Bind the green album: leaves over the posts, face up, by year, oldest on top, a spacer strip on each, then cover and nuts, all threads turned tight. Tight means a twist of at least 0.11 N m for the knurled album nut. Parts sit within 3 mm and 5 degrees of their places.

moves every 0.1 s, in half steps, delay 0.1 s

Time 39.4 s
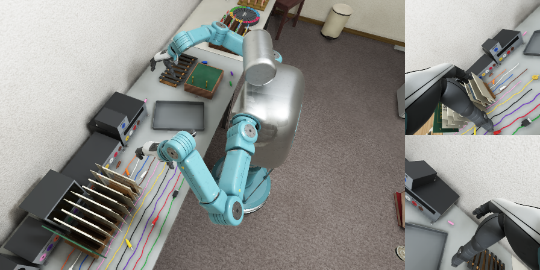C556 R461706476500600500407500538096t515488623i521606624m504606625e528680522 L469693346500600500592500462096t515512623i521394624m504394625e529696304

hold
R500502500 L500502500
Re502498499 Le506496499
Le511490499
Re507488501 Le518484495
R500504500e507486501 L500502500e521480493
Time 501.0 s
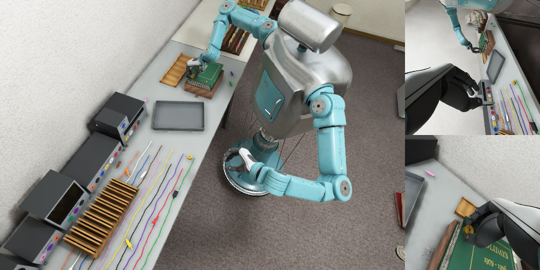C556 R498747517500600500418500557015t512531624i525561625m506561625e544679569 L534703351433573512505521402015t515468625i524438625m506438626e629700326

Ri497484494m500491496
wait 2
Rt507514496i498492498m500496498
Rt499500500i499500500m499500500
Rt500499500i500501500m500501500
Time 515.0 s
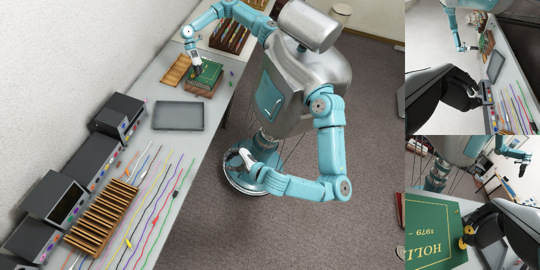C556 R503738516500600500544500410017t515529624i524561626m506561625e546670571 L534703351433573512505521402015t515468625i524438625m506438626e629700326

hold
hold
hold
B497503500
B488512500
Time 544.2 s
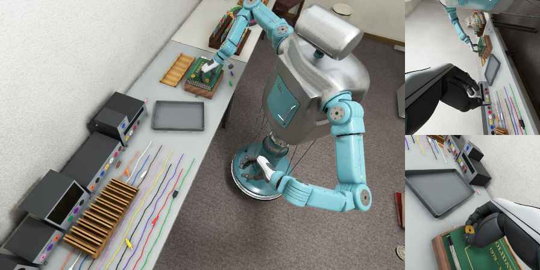C556 R520747508501600499401501489017t515530624i524561625m506563625e577671572 L549703343433573512505521402015t515468625i524438625m506438626e644700319

R498500501503596501500
R498500501503596501500t504513496
R500500500504596500500e416514437
R498500501504594498500
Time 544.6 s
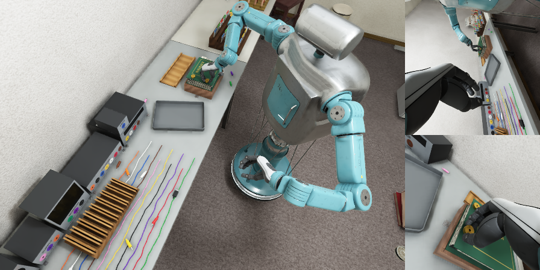C556 R519747508500600498417501555017t515530624i524561625m506563625e560676562 L549703343433573512505521402015t515468625i524438625m506438626e644700319

R498500501504594498500
R500500500502586499500
R500498500503566501500
R500498500503542501500
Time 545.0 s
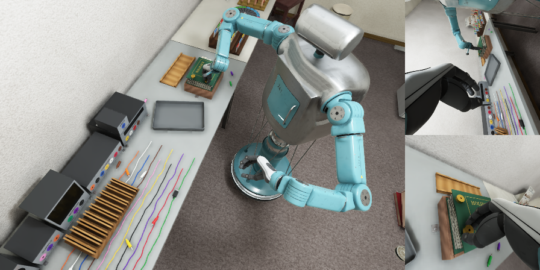C556 R519747509500600499469501595017t517530624i524562625m506562625e548679551 L549703343433573512505521402015t515468625i524438625m506438626e644700319

R500500500502518499500
hold
R500500500500500500500
Rt500514496
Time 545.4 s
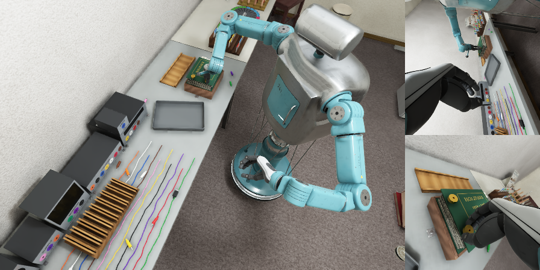C556 R520747509500600500487500599017t517530624i524562625m506562625e546680548 L549703343433573512505521402015t515468625i524438625m506438626e644700319

hold
Rt500507498i499496499m500497499
Rt501500500i500499500m500499500
Rt501499500i500501500m500501500
Rt500498500i500502500m500502500
Rt500498500i500503500m500503500
Rt500498500i500503500m500503500
Rt500498500
Rt499499500i500503500m500502500
Rm500502500
hold
R500500500500488500500t499500500
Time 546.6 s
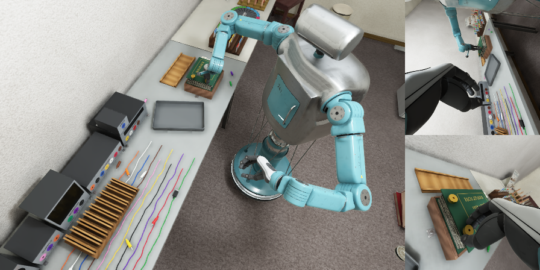C556 R520747509500600500487500599026t517526624i524567625m506567625e546680548 L549703343433573512505521402015t515468625i524438625m506438626e644700319

R502500499500468500500t499500500
R502500499500444500500e518484524
R500500500500418500500
R500498500500404500500
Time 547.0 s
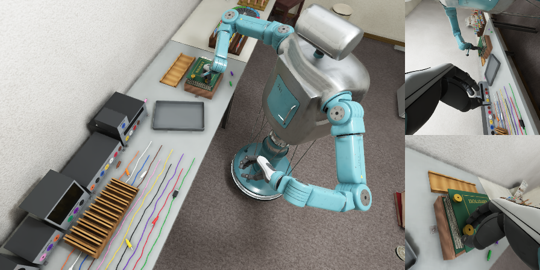C556 R520747508500600500465500594027t516526624i524568626m506568625e548679551 L549703343433573512505521402015t515468625i524438625m506438626e644700319

R503500501500398500500
R501500502500398500500
R501500502500398500500
R500500500498398501500
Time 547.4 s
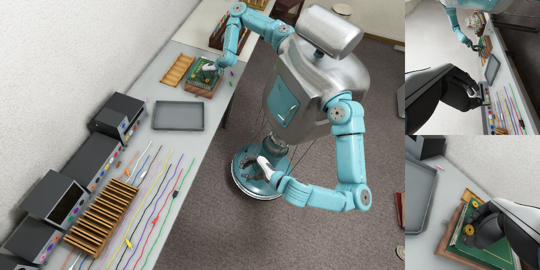C556 R520747508500600500412500547027t515526624i524568626m506568625e561675563 L549704343433573512505521402015t515468625i524438625m506438626e644700319

R503500501497396499500
R501500502499404498500
R499498503498416501500
R498500501498426501500
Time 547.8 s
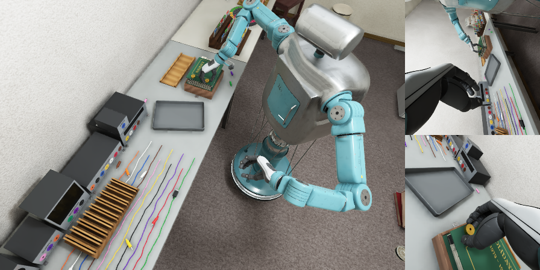C556 R520747508501600501403501475027t515526624i524568626m506568625e579670572 L550703343433573512505521402015t515468625i524438625m506438626e644700319

R498500501498432501500
R498500501500436500500
R496500502500436500500
R498500501500436500500
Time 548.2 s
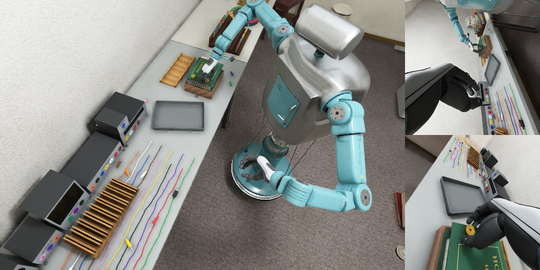C556 R520747509500600500428500431027t515526624i524568626m506568625e582669574 L549703343433573512505521402015t515468625i524438625m506438626e644700319

R500500500500432500500
R502500499500426500500
R501498497499418498500
R499498498499408498500
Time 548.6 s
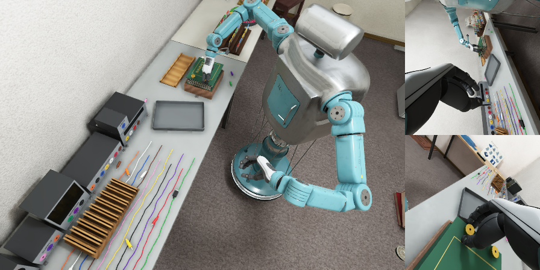C556 R520747509500600501469501405027t515526624i524568626m506568625e577670572 L549703343433573512505521402015t515468625i524438625m506438626e644700319

R499500498498400501500e430516463
R499500498498396501500
R500498500500396500500
R500500500502396499500e428506443
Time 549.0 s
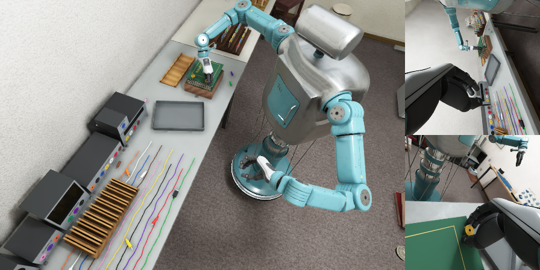C556 R520746509500600499539500408027t515526624i524568626m506568625e563674564 L549704343433573512505521402015t515468625i524438625m506438626e644700319

R500502500503398501500
R498502501501398502500
R501502502500408500500t500505500i499494500m500495500
R503500501502428499500
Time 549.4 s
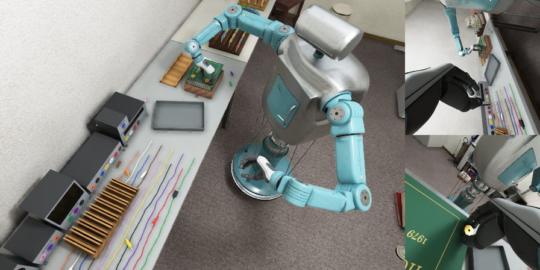C556 R520746509500600499591500460027t515526624i524568626m506568625e549675553 L549703343433573512505521402015t515468625i524438625m506438626e644700318

R503500501503454501500t500505500i500494500
R502500499501480502500t499500500i500494500m500495500
Ri500494500m500495500
R500500500500500500500t499503499i500499499m500499500
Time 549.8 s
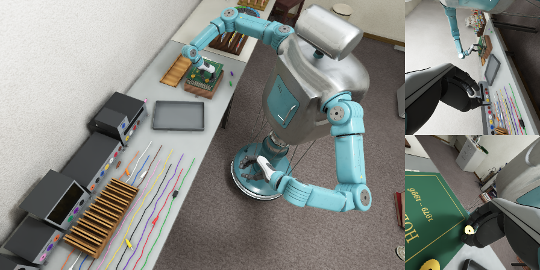C556 R520746509500600500600500495020t516527625i524562626m506563625e545676548 L549703343433573512505521402015t515468625i524438625m506438626e644700318

Rt500510498i499498499m500499499
Rt501516496i499496498m500497498
Rt501518495i499493498m500494497
R502500499500512500500e501494502
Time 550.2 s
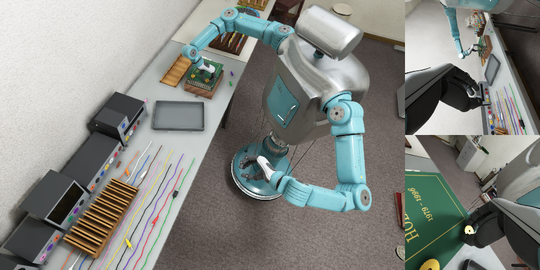C556 R520746509500600500600500495018t516529625i524561626m506562625e545676548 L549703343433573512505521402015t515468625i524438625m506438626e644700318

R502500499500530500500i498492498m499493497
R502500499500554500500
R504500498500580500500
R501500497500594500500
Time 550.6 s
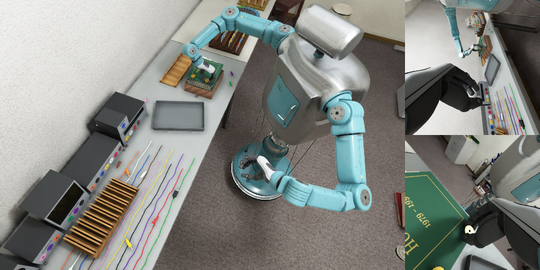C556 R520746509500600500597500474016t516529624i524560626m506562625e548675550 L549703343433573512505521402015t515468625i524438625m506438626e644700319

R501500497500598500500
R501500497500598500500
R499500498498598501500
R499500498498598501500
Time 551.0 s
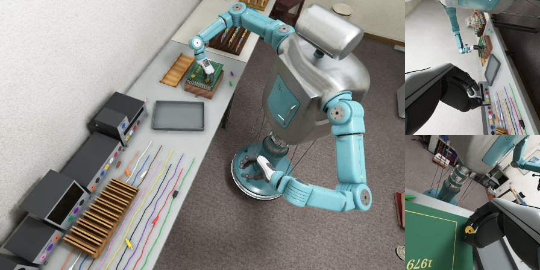C556 R520747509500600501557500418016t516529625i523560626m506562625e559675561 L549703343433573512505521402015t515468625i524438625m506438626e644700319

R499500498500598500500
R499502498500594500500
R498502501500588500500
R498502501500580500500
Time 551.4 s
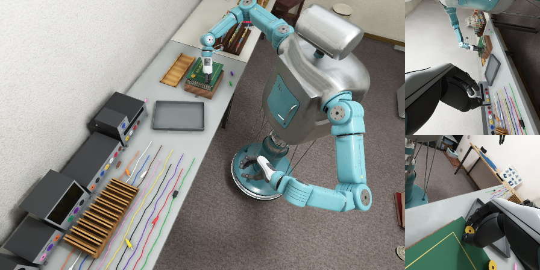C556 R520747508500600501489501401016t516529624i523560626m506562625e573671570 L550703343433573512505521402015t515468625i524438625m506438626e644700319

R498500501500572500500
R498500501498566501500
R498502501500564500500e520502507 Le500500500
R498502501500564500500
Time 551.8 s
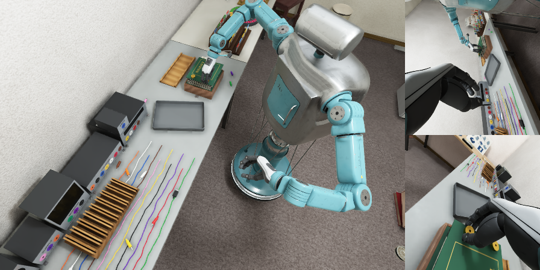C556 R520747508500600500440500420016t516530624i523560626m506562625e580669573 L549704343433573512505521402015t515468625i524438625m506438626e644700319

R498502501500566500500
R499502503500568500500
R499502503500578500500
R499502503502590499500
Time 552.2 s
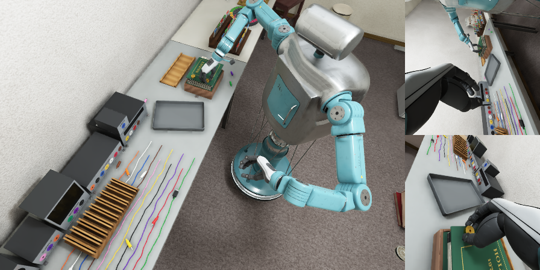C556 R520747508500600500410500457016t515530624i523560626m506563625e581670573 L549704343433573512505521402015t515468625i524438625m506438626e644700319

R499500503502598499500
R499500503502600499500t501514496i499492497m500491497
R499502503503602501500
R500502504503602501500e409518438
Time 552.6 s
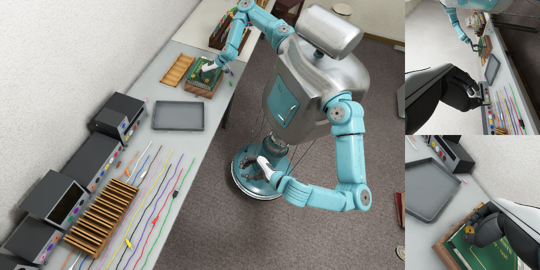C556 R519747508500600499403501523016t515530624i524560626m506563625e568673568 L549704343433573512505521402015t515468625i524438625m506438626e644700319

R502500504502600499500
R502500504502598499500
R501500502502582499500
R503500501502562499500
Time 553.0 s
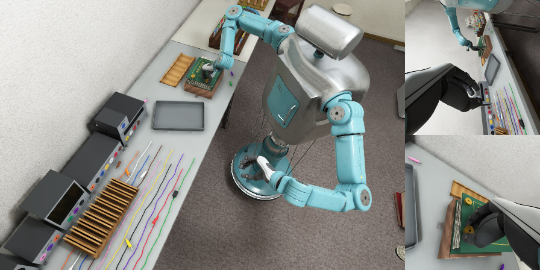C556 R519747508500600500443500582016t516530624i524560626m506562625e552677555 L549704343433573512505521402015t515468625i524438625m506438626e644700319

R503500501500536500500
hold
hold
Rt500512497i499493498m500493497
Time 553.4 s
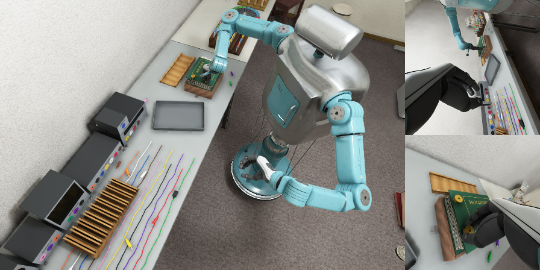C556 R519747509500600500470500596016t516530624i524560626m506562625e548679550 L549704343433573512505521402015t515468625i524438625m506438626e644700319

Rt500505499i499497499m500497499
Rt500499500i500501500m500501500
Rt500499500
Rt500499500i500502500m500502500
Rt500498500i500502500m500502500
Rt500496500i500504500m500504500
hold
R500500500500500500500t500498500
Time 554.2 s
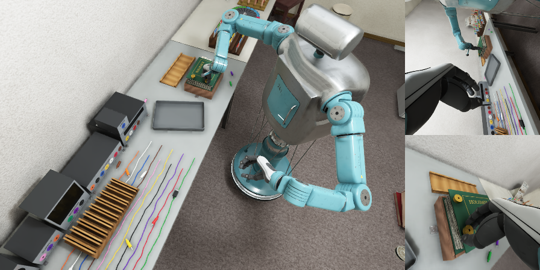C556 R520747509500600500470500595023t516526625i525564626m506566626e548679550 L549703343433573512505521402015t515468625i524438625m506438626e644700319

Rt499500500i499503500
Rt499501500
R500500500500484500500
R499500498500460500500
